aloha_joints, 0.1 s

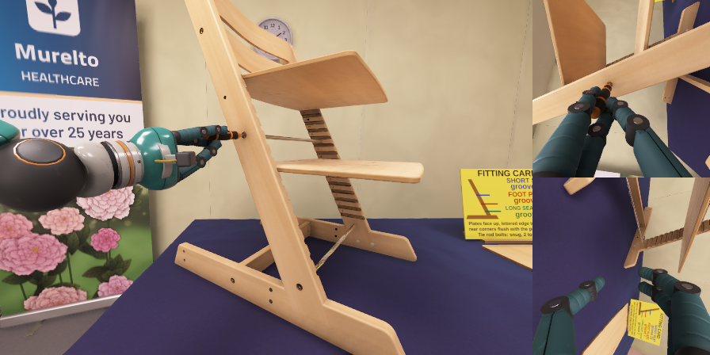R joints 1 91 -14 119 35 -17 51, 485 -388 222, 83 25 -49, 47 15 87, 46, tips 0 -32 145, 12 31 147, -12 32 146. L joints 86 70 -98 115 136 48 -45, 600 144 360, 88 -46 9, 9 -3 -100, 0, tips 0 -13 147, 12 -38 157, -12 -15 157. Torso joints 484. Base. Head 5 7. Camera 200 9 363, 99 9 -13, 9 -100 0
[1.502, 1.223, -1.708, 2.001, 2.379, 0.835, -0.791, 0.00, 0.000, -0.013, 0.147, 0.012, -0.038, 0.157, -0.012, -0.015, 0.157, 0.014, 1.595, -0.242, 2.076, 0.605, -0.289, 0.895, 0.37, 0.000, -0.032, 0.145, 0.012, 0.031, 0.147, -0.012, 0.032, 0.146, 0.484, 0.000, 0.000, 0.000, 0.094, 0.127]

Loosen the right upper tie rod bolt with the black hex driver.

[1.491, 1.208, -1.681, 2.002, 2.427, 0.844, -0.733, 0.00, 0.000, -0.044, 0.117, 0.012, 0.026, 0.139, -0.012, -0.035, 0.157, 0.020, 1.594, -0.249, 2.073, 0.608, -0.288, 0.893, 0.37, 0.000, -0.032, 0.145, 0.012, 0.031, 0.147, -0.012, 0.031, 0.146, 0.485, 0.000, 0.000, 0.000, 0.092, 0.127]
